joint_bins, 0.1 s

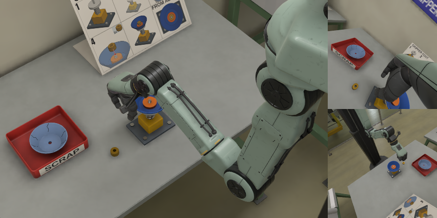R joints 7 2 115 -3 -80 4, 573 -55 175, 0 -1 -100, 98 -21 0, 23, tips 19 27 149, 20 86 150, 8 52 89, -13 48 79. Torso joints 828. Base. Camera -127 683 1442, 37 -50 -78, -81 -59 -1

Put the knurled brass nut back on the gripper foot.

120 127 119 123 137 137 50 128 128 128 128 128 128 128 128 128 128 128 128 128 128 128 128
